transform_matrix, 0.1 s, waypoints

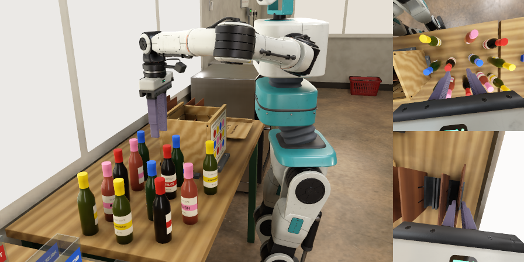R 566 -501 126, 0 0 -100, 97 -26 0, 16. L 458 261 253, 0 -1 -100, 26 97 -1, 50. Base. Camera 284 1287 614, 6 -94 -34, -100 -5 -3
right matrix: 0.259 0.966 -0.001 0.566 0.966 -0.259 0.001 -0.501 0.000 -0.001 -1.000 0.126; gripper: 0.016
left matrix: -0.966 0.258 -0.003 0.458 0.258 0.966 -0.006 0.261 0.001 -0.007 -1.000 0.253; gripper: 0.050
base: 0.000 0.000 0.000

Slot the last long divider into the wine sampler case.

right matrix: 0.254 0.967 -0.002 0.566 0.967 -0.254 -0.003 -0.501 -0.003 -0.001 -1.000 0.127
left matrix: -0.966 0.258 -0.003 0.457 0.258 0.966 -0.006 0.262 0.001 -0.007 -1.000 0.252
